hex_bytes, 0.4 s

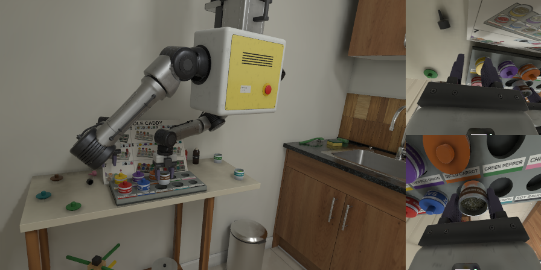R -138 464 1070, 1 100 0, 88 -1 47, 51. L -387 426 1079, -3 100 7, 89 -1 46, 36. Base. Camera 537, 2 24 97, 100 -8 0

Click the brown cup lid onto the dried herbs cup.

79575D8048008008007F99D03DC82680E8548079CD800800800
